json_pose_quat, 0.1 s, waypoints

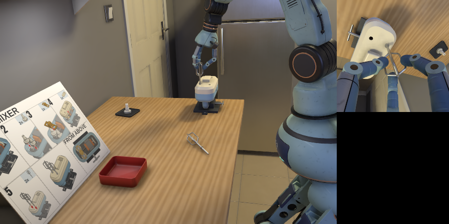R 327 -326 216, 27 -6 -96, 95 -17 27, 25, tips 0 -17 147, 20 11 147, -19 11 147. Base. Camera 327 1018 550, 10 -92 -37, -99 -8 -7
{"arm": {"position": [0.327, -0.326, 0.216], "rotation": [0.109, 0.759, 0.637, 0.086], "gripper": 0.025, "thumb": [0.000, -0.017, 0.147], "index": [0.020, 0.011, 0.147], "middle": [-0.019, 0.011, 0.147]}, "base": [0.000, 0.000, 0.000]}

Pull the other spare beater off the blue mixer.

{"arm": {"rotation": [0.107, 0.760, 0.634, 0.090], "gripper": 0.022, "thumb": [0.000, -0.009, 0.147], "index": [0.021, 0.013, 0.146], "middle": [-0.020, 0.011, 0.146]}}
